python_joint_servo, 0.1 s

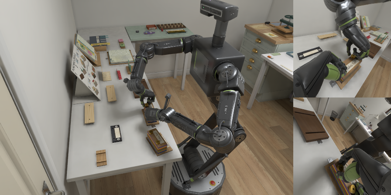R joints 86 7 -105 74 113 -104 -143, 401 -51 80, 0 0 -100, -87 -50 0, 26, tips 15 26 124, 24 68 125, 6 67 125, -10 40 66, -21 39 59. L joints 50 55 -77 118 70 -28 46, 379 43 79, -29 -64 -71, -91 42 0, 0, tips 16 -40 124, 23 -50 125, 5 -43 120, -10 -41 60, -21 -40 55. Torso joints 473. Base. Camera 636 999 927, -18 -78 -60, -98 21 1
right.servo_j([1.505, 0.124, -1.827, 1.295, 1.964, -1.816, -2.490])
right.gripper.move(0.026)
right.move_thumb(0.015, 0.026, 0.124)
right.move_index(0.024, 0.068, 0.125)
right.move_middle(0.006, 0.067, 0.125)
right.move_ring(-0.010, 0.040, 0.066)
right.move_little(-0.021, 0.039, 0.059)
left.servo_j([0.865, 0.959, -1.341, 2.055, 1.228, -0.480, 0.811])
left.gripper.move(0.000)
left.move_thumb(0.016, -0.040, 0.124)
left.move_index(0.023, -0.050, 0.125)
left.move_middle(0.005, -0.043, 0.120)
left.move_ring(-0.010, -0.041, 0.060)
left.move_little(-0.021, -0.040, 0.055)
torso.move(0.473)
base.move(0.000, 0.000, 0.000)

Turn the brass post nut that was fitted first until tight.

right.servo_j([1.504, 0.122, -1.827, 1.297, 1.965, -1.814, -2.484])
right.gripper.move(0.022)
right.move_thumb(0.015, 0.028, 0.124)
right.move_index(0.024, 0.065, 0.125)
right.move_middle(0.006, 0.064, 0.125)
right.move_ring(-0.010, 0.041, 0.066)
right.move_little(-0.022, 0.039, 0.059)
left.servo_j([0.849, 0.954, -1.356, 2.038, 1.224, -0.476, 0.796])
left.move_thumb(0.015, -0.044, 0.123)
left.move_index(0.023, -0.048, 0.124)
left.move_middle(0.006, -0.049, 0.125)
left.move_ring(-0.010, -0.040, 0.061)
